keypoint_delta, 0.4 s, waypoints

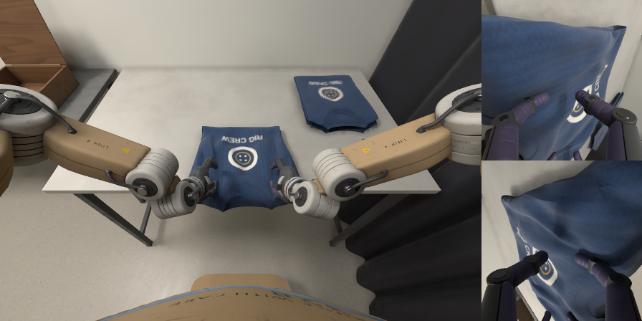R 100 528 340, -20 69 70, 0 71 -70, 35, tips 0 -26 146, 0 25 146. L -81 529 340, 21 69 69, 0 -71 71, 35, tips 0 26 146, 0 -25 147. Base. Head 0 53. Camera 565, 0 80 60, 100 0 0

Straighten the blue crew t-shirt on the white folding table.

R499499499501496506501506496t500499500i500507502 L501500498500492507500505494t500501500i500491502 B500500500
